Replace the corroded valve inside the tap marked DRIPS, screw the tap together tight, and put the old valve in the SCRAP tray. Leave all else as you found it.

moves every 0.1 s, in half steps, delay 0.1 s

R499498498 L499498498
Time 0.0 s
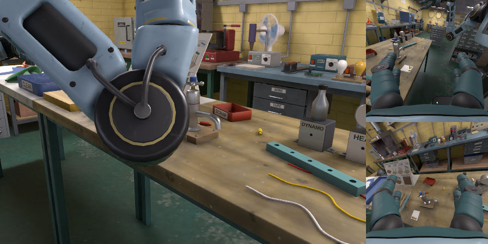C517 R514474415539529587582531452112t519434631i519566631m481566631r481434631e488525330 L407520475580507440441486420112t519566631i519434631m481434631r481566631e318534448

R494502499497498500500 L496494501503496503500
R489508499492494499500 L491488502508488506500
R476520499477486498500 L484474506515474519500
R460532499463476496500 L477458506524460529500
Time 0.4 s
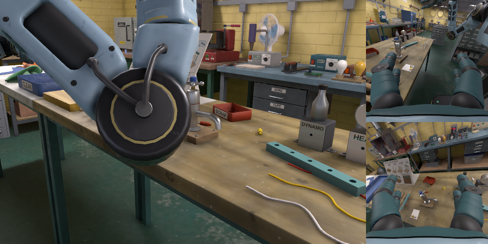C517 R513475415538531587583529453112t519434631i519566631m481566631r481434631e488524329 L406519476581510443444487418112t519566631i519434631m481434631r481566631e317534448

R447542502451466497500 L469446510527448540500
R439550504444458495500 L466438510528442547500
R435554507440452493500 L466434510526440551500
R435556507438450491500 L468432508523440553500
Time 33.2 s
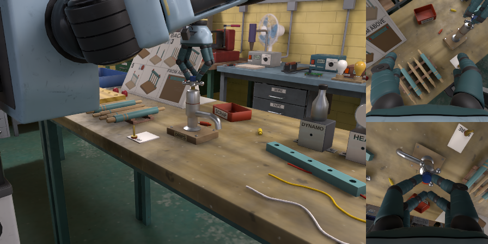C517 R508534472500600500404500530013t519485631i519515631m481507628r481494628e529479398 L459515508559581505508500400112t519566631i519434631m481434631r481566631e364513516

R474498493500346500500
R477498488500346500500
R479500484500346500500e504512499
R483500480500346500500e506508492
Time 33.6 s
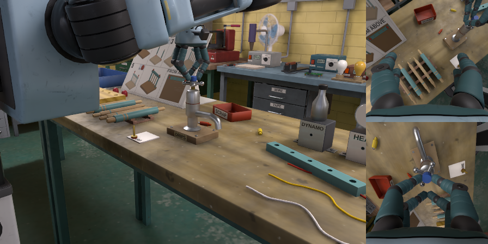C517 R504534471500600500414500449013t519485631i519515631m481507628r481494628e529481399 L459515508559581505508500400112t519566631i519434631m481434631r481566631e364513516

R487500477500346500500e508512491
R491498474500348500500
R496498473500348500500
R501498473500346500500
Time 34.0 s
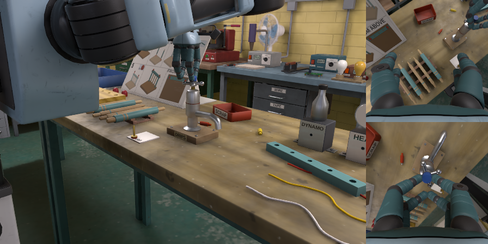C517 R502534468500600500480500402013t519485631i519515631m481507628r481494628e531483398 L459515508559581505508500400112t519566631i519434631m481434631r481566631e364513516

R507500474500346500500
R511500475500346500500
R515500477500346500500
R519500482500346500500
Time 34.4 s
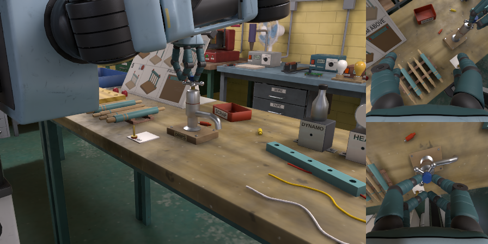C517 R503534464500600500559500419013t519485631i519515631m481507628r481494628e533486395 L459515507559581505508500400112t519566631i519434631m481434631r481566631e364513516

R523498487500346500500e509510485
R524500491500346500500
R525500495500346500500
R524500501500346500500
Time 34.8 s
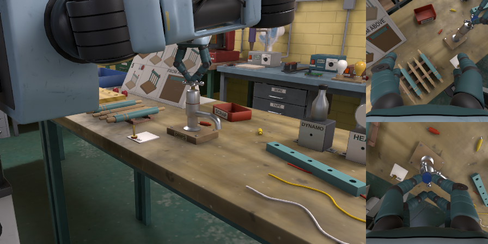C517 R506534463500600500599500490013t519485631i519515631m481507628r481494628e534489392 L459515507559581505508500400112t519566631i519434631m481434631r481566631e364513516

R524500507500346500500
R520500512500346500500
R517500514502346499500
R514500517502348499500
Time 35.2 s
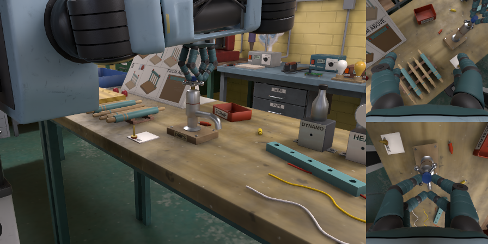C517 R510534464499600500574501567013t519485631i519515631m481507628r481494628e535491392 L459515507559581505508500400112t519566631i519434631m481434631r481566631e364513516

R508500519502352499500
R504500517502372499500
R501498514500400500500
R499500508500434500500
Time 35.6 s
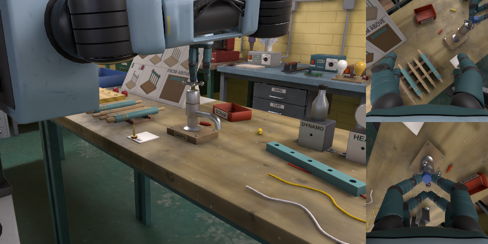C517 R511534467499600500507500600013t519485631i519515631m481507628r481494628e534493394 L459515508559581505508500400112t519566631i519434631m481434631r481566631e364513516

R500500503500462500500
hold
hold
hold
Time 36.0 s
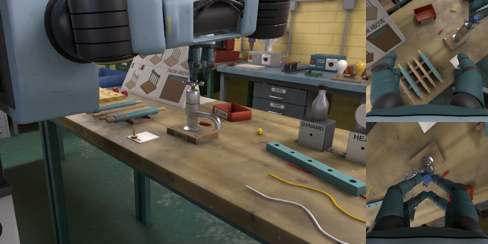C517 R511534468499600500485500599013t519485631i519515631m481507628r481494628e533493396 L459515508559581505508500400112t519566631i519434631m481434631r481566631e364513516

hold
hold
R500498497
R500496497
R500494497
hold
R500494497
hold
hold
R500500497
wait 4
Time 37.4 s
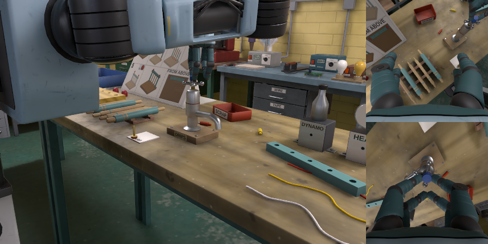C517 R512534468499600500484500599013t519485631i519515631m481507628r481494628e533493396 L459515508559581505508500400112t519566631i519434631m481434631r481566631e364513516

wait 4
Rt500505498i500492497m500498499r500502499
Rt501500500i500501500m500499500r500499500
Rt500498500i500502500m500502500r500498500
Rt500496500i500504500m500504500r500496500
Rt499494500i500505500m500507501r500492501
Rm500509502r500490502
Rt499498500m500509503r500491503
Rr500493502
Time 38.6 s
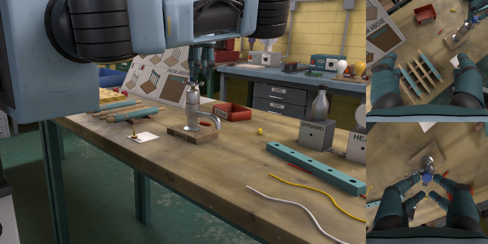C517 R512534468499600500484500599025t519479632i519520632m481513628r481487629e533493396 L459515508559581505508500400112t519566631i519434631m481434631r481566631e364513516

R499498496500512500500m500505502
R498496491502532499500r500497501
R499494486502566499500i500499500
R496496480500602500500i500499499
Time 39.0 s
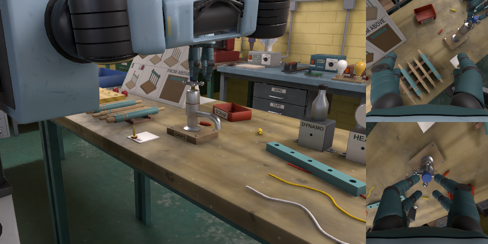C517 R512534468499600500490500599026t518479632i519521632m481520631r481481631e534493396 L459515508559581505508500400112t519566631i519434631m481434631r481566631e364513516

R494498477500628500500
R491498476500644500500
R487498477500650500500
R482498481500654500500
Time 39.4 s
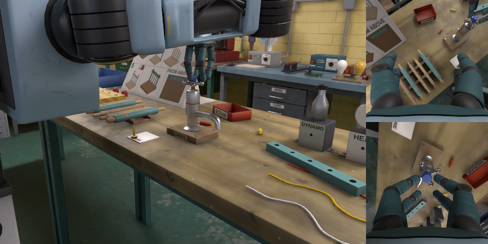C517 R511533465500600500549500587025t518479632i519520631m481520631r481480631e534492393 L459515508559581505508500400112t519566631i519434631m481434631r481566631e364513516

R477498485500654500500e501488494
R475500489501654502500e499486498
R475500495501654502500e497486503
R476500499501654502500e495486507
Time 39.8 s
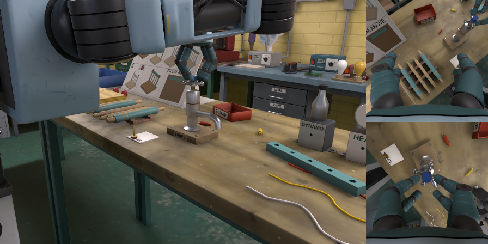C517 R508533463500600500597500523025t518479632i519520631m481520631r481480631e535491392 L459515508559581505508500400112t519566631i519434631m481434631r481566631e364513516

R477498503500654500500e492484512
R478498508500652500500
R482498512500652500500
R484498516501654502500
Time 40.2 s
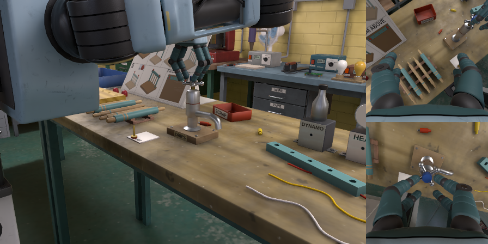C517 R504533463500600500582500443025t518479632i519520631m481520631r481480631e534488394 L459515508559581505508500400112t519566631i519434631m481434631r481566631e364513516

R490500519501654502500
R494500521500654500500
R499500521500654500500
R504498520500654500500
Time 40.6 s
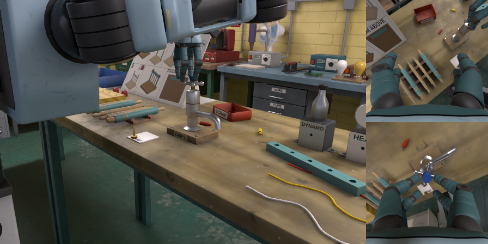C517 R502533467500600500513500401025t518479632i519520631m481520631r481480631e532486396 L459515508559581505508500400112t519566631i519434631m481434631r481566631e364513516

R508498519500654500500e489482512
R514498517500652500500e489480509
R519498513502652499500
R520500509502654499500
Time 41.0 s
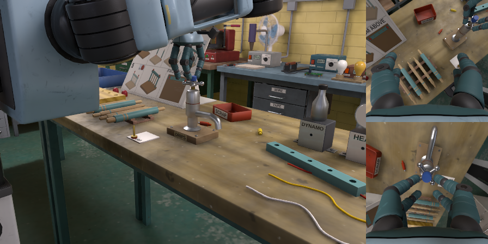C517 R503533470500600500435500424025t518479632i519520631m481520631r481480631e530484399 L459515508559581505508500400112t519566631i519434631m481434631r481566631e364513516

R522500505502654499500
R524498501501654502500
R525500495501650502500
R521500491501646502500
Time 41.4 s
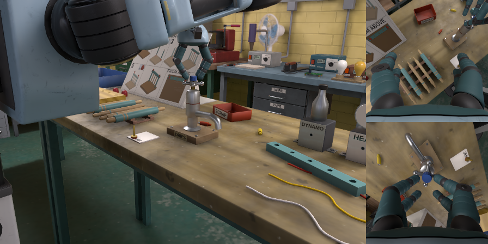C517 R507533472500600500400500497025t518479632i519520631m481520631r481480631e529481399 L459515508559581505508500400112t519566631i519434631m481434631r481566631e364513516

R517502489500628500500
R514504489500600500500
R508502491500566500500
R505502493500536500500
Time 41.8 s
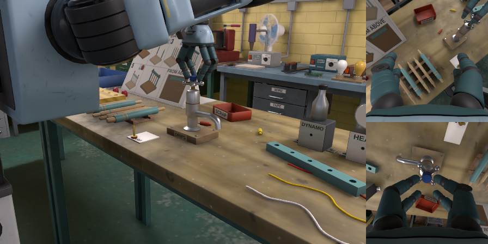C517 R510534471500600500423500563025t518479632i519520631m481520631r481480631e530480397 L459515508559581505508500400112t519566631i519434631m481434631r481566631e364513516

hold
hold
hold
hold
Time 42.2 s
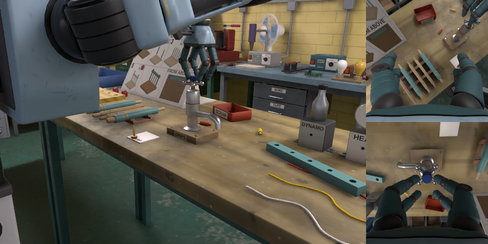C517 R510534470500600500434500575025t518479632i519520631m481520631r481480631e530479396 L459515508559581505508500400112t519566631i519434631m481434631r481566631e364513516

Rt500506500i500496501m500495500r500505500
hold
Rt500506500i500496500m500495500r500505500
Rt500506500i500494500m500495500r500505500
Rt500502499i500498499m500499499r500501499
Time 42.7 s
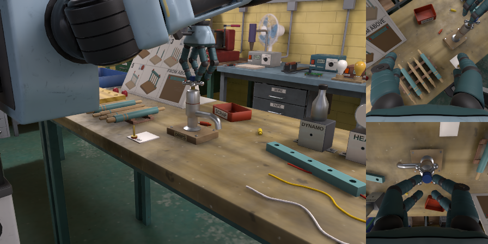C517 R510534470500600500434500575017t518484632i519517632m481516631r481484631e530479396 L459515508559581505508500400112t519566631i519434631m481434631r481566631e364513516

Rt500505498i500493498m500495498r500505498
Rt500508496i500488495m500491496r500509496
Rt500509496i500486494m500488495r500511495
R499498498500498500500m500491496
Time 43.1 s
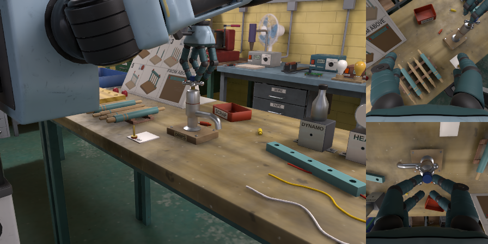C517 R510534470500600500434500575014t518485631i519516631m481512630r481489630e530479396 L459515508559581505508500400112t519566631i519434631m481434631r481566631e364513516

R497498500500478500500t500509497i500486495r500505498
R493498504500452500500
R487498506500412500500m500496499
R481498505500380500500
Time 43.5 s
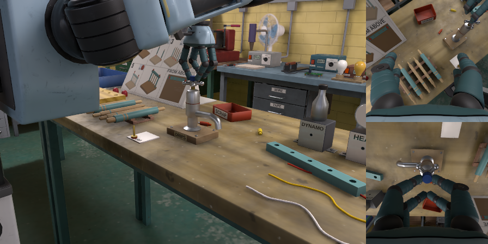C517 R510534471500600500427500568013t518486631i519515631m481506627r481493628e530480397 L459515508559581505508500400112t519566631i519434631m481434631r481566631e364513516

R477498503500358500500
R474498500500348500500e497512513
R475498495500344500500e499510508
R475498489500344500500e501510504
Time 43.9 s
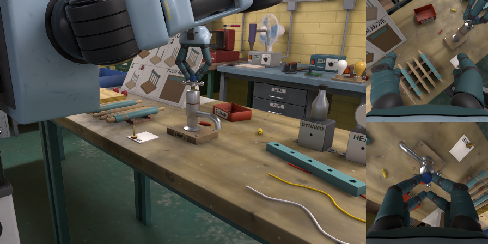C517 R507534472500600500400500506013t518486631i519515631m481506628r481493628e530482399 L459515508559581505508500400112t519566631i519434631m481434631r481566631e364513516

R479500484500344500500e504512499
R481500480500344500500
R484498477500342500500
R490498475500344500500
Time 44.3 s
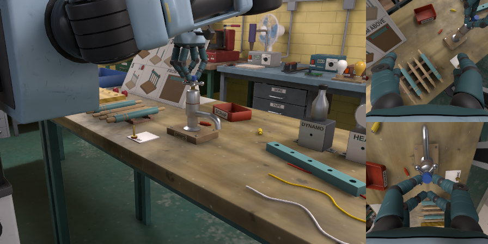C517 R503534471500600500430500429013t518486631i519515631m481506628r481493628e530483399 L459515508559581505508500400112t519566631i519434631m481434631r481566631e364513516

R496498473500346500500
R500500474500354500500
R502500477500380500500
R503500482500412500500
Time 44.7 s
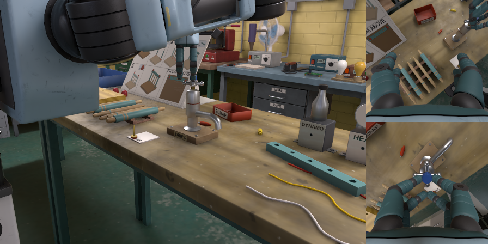C517 R502534467500600500506500400013t518486631i519515631m481506628r481493628e532486397 L459515508559581505508500400112t519566631i519434631m481434631r481566631e364513516

R501498489500448500500
hold
hold
R500500497
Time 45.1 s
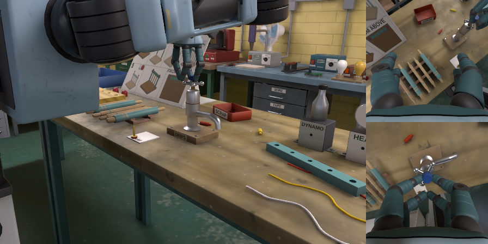C517 R502534465500600500543500410013t518486631i519515631m481506628r481493628e533487395 L459515508559581505508500400112t519566631i519434631m481434631r481566631e364513516

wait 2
R500498497
R500496497
R500494497
R500494497
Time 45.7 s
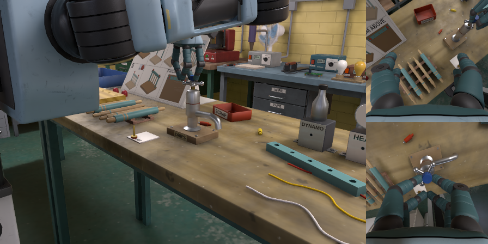C517 R502534465500600500544500410013t518486631i519515631m481506628r481493628e533487395 L459515508559581505508500400112t519566631i519434631m481434631r481566631e364513516

hold
hold
hold
R499486496
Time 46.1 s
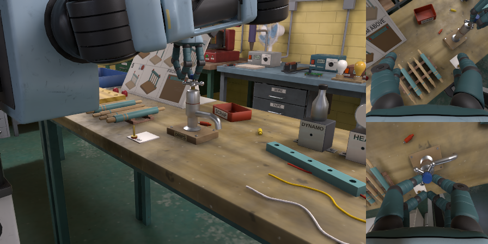C517 R503533465500600500544500410013t518486631i519515631m481506628r481493628e533487395 L459515508559581505508500400112t519566631i519434631m481434631r481566631e364513516

R499474493500496500500
R498462476500484500500
R498458450500464500500
R495468409500432500500
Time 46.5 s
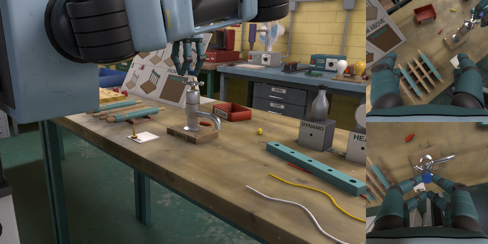C517 R502529464500600500548500412013t518486631i519515631m481506628r481493628e533486395 L459515508559581505508500400112t519566631i519434631m481434631r481566631e364513516

R495484372500402500500
R495502346500382500500
R496518340498376501500e530532369
R497546358497388500500e520538377
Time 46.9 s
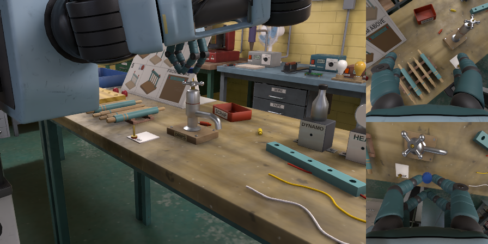C517 R501527445500600501585500447013t518486631i519515631m481506628r481493628e537487382 L459515508559581505508500400112t519566631i519434631m481434631r481566631e364513516

R497574386497408500500e510542396
R497598424497438500500
R499610454498462501500
R498614476
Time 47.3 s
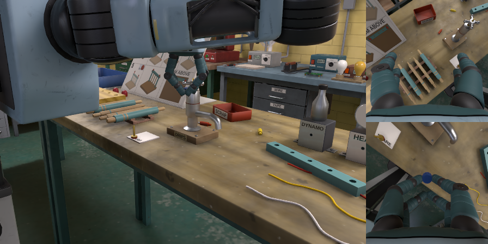C517 R501538428501600501600500491013t518486631i519515631m481506628r481493628e540493364 L459514507559581505508500400112t519566631i519434631m481434631r481566631e364513516

R497616487498492501500
R498614494
R497612497
R497602497
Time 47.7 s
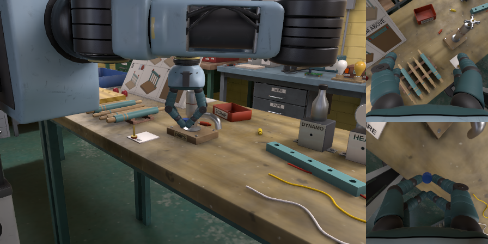C517 R501557426500600500600500497013t518486631i519515631m481506628r481493628e540502361 L459515507559581505508500400112t519566631i519434631m481434631r481566631e364513516

R497590497
R497568497
R499546498
R499526498
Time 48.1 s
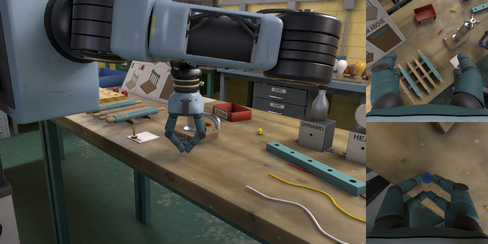C517 R501570426500600500600500497013t518486631i519515631m481506628r481493628e539508361 L459515507559581505508500400112t519566631i519434631m481434631r481566631e364513516

hold
hold
hold
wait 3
R500498500
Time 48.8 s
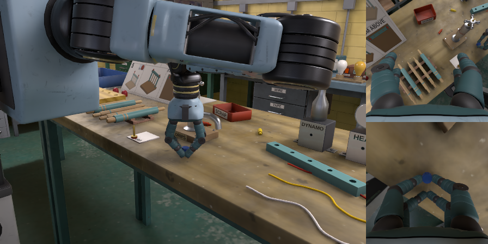C517 R501573426500600500600500497013t518486631i519515631m481506628r481493628e539510361 L459515507559581505508500400112t519566631i519434631m481434631r481566631e364513516

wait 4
R499500498
R499502498
R499504498
R499506498
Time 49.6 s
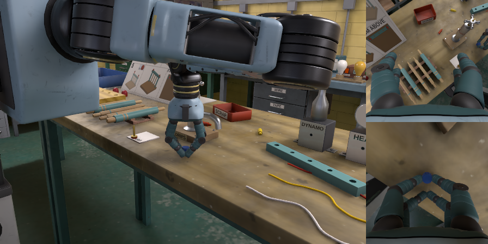C517 R501573427500600500600500497013t518486631i519515631m481506628r481493628e539510361 L459515507559581505508500400112t519566631i519434631m481434631r481566631e364513516

R499506498
R499506498
R499506498
R499508498
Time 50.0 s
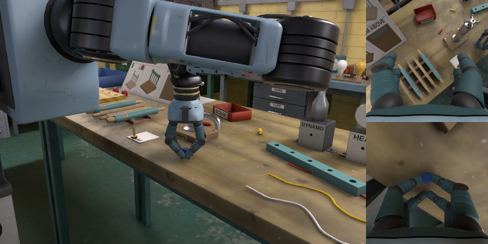C517 R501574427500600500600500497013t518486631i519515631m481506628r481493628e539510361 L459515507559581505508500400112t519566631i519434631m481434631r481566631e364513516

R499508498
R500508497
R499500498
hold
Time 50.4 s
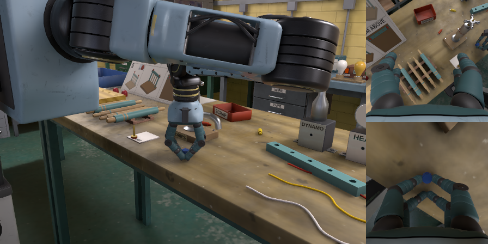C517 R501575427500600500600500497013t518486631i519515631m481506628r481493628e539510361 L459514507559581505508500400112t519566631i519434631m481434631r481566631e364513516

hold
Ri500485494
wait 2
Rt500506498i500490496m500497499r500503499
R500500497t500502500i500497499m500499500r500501500
Rt500499500i500501500m500501500r500499500
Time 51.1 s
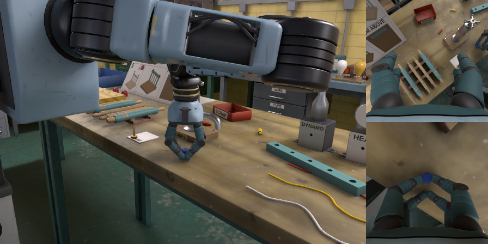C517 R501575427500600500600500497013t518486631i519515631m481506628r481493628e539510361 L459515507559581505508500400112t519566631i519434631m481434631r481566631e364513516

Rt500496500i500503500m500503500r500497500
Rt500494500i500505500m500507500r500494500
Rt500494500i500506500m500510502r500491502
Rt500495500i500506500m500510502r500491502
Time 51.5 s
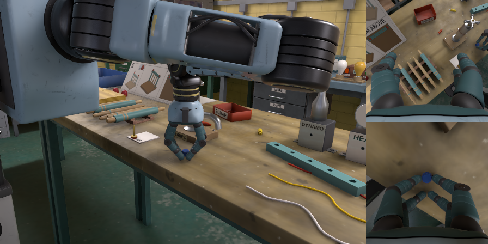C517 R501575427500600500600500497021t518482631i519518631m481510628r481489628e539510361 L459515507559581505508500400112t519566631i519434631m481434631r481566631e364513516

Rt500496500i500505500m500508502r500492502
hold
Rt501498500m500503501
Rt501499500r500498501
Rt500502499i500497499m500498500r500501500
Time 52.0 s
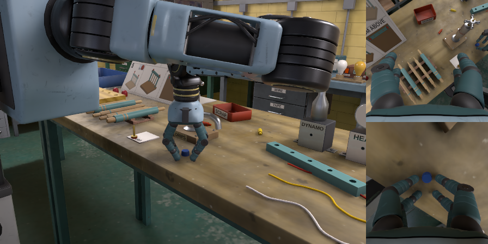C517 R501575427500600500600500497031t519477631i519524631m481520631r481481630e539510361 L459515507559581505508500400112t519566631i519434631m481434631r481566631e364513516

Rt500506498i500492498m500493498r500507498
Rt500509497i500487496m500488496r500512496
Rt500508498i500488496m500489496r500512496
R499496498t500498502i500503502m500506502r500494502
R499484498t500495502i500506503m500510503
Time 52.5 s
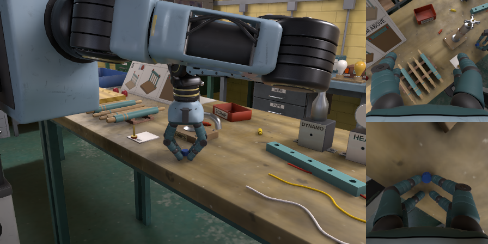C517 R501575427500600500600500497015t519484629i519515629m481511628r481489628e539510361 L459515507559581505508500400112t519566631i519434631m481434631r481566631e364513516

R499464498t500495502i500507503
R499430498t500498501i500504501
R499398498i500501500
R499370498
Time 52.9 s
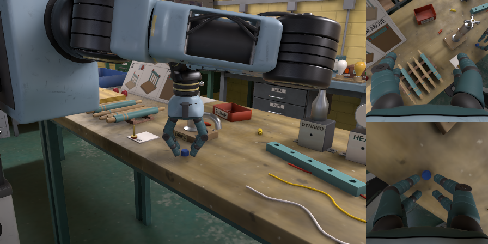C517 R501570427500600500600500497026t519479631i519521631m481520631r481480631e539509361 L459515507559581505508500400112t519566631i519434631m481434631r481566631e364513516

R499352498
R500342503500504500500
R499342514500512500500e498430533
R499360550498532501500e496432568
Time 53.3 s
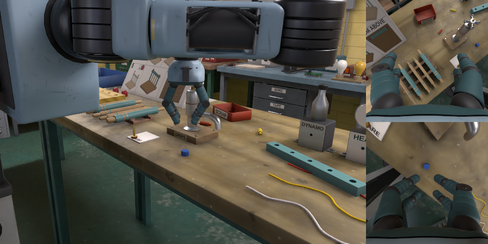C517 R501549427500600501600500496026t519479632i519521631m481520631r481480631e540500361 L459515507559581505508500400112t519566631i519434631m481434631r481566631e364513516

R502388587498556501500e492440597
R503430627498578501500e484452625
R504466650500590500500
R505490654500594500500
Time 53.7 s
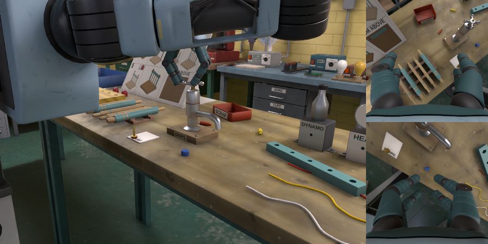C517 R502529438500600500596500473026t519479632i519521631m481520631r481480631e539491373 L459515507559581505508500400112t519566631i519434631m481434631r481566631e364513516

R506508643502588499500
R504530603502566499500
R504550561503540497500
R502554527
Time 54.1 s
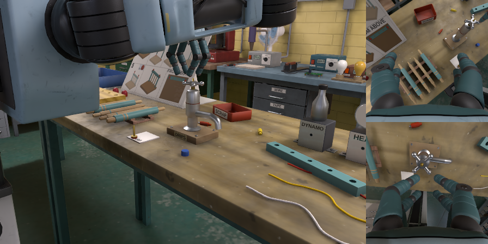C517 R503529460499600499573500432026t519479632i519521631m481520631r481480631e534488392 L459515508559581505508500400112t519566631i519434631m481434631r481566631e364513516

R502544509
hold
R499512498
hold
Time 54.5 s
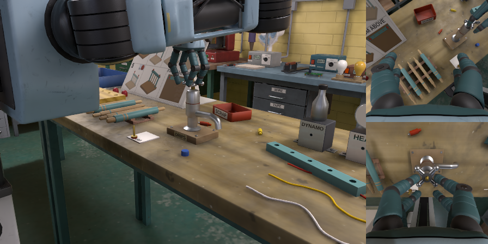C517 R503537464500600500568500427026t519479632i519521631m481520631r481480631e534491395 L459515507559581505508500400112t519566631i519434631m481434631r481566631e364513516

hold
R500500497
hold
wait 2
Rt500502500i500499500m500499500r500501500
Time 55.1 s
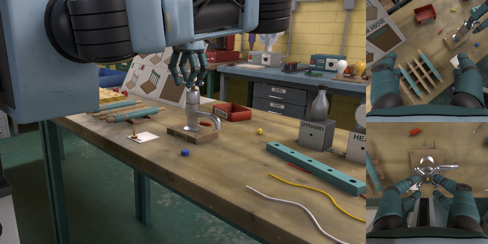C517 R503537464500600500568500427026t519479632i519521631m481520631r481480631e534491394 L459515508559581505508500400112t519566631i519434631m481434631r481566631e364513516

Rt500506500i500490500m500495500r500505500
hold
Rt500506500i500495500m500495500r500505500
Rt500502499i500501499m500495500r500505500
Rm500495500r500505500
